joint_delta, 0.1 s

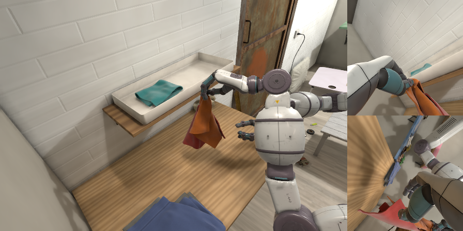R joints 53 50 -29 126 72 -26 -99, 710 -97 186, 95 29 -12, -29 96 0, 46, tips 21 25 153, 30 91 155, 6 91 154. L joints 92 12 -38 111 -3 -88 37, 854 -8 421, 67 3 -74, -74 3 -67, 0, tips 45 -61 148, 28 -70 155, 7 -57 149. Torso joints 373. Base. Camera 689 638 844, 36 -71 -61, -92 -37 -11

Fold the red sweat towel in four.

R500500500500500500500501t500500500i500500500m500499500 L500500500500499500501500t481481491i501524489m500500500 B500500500
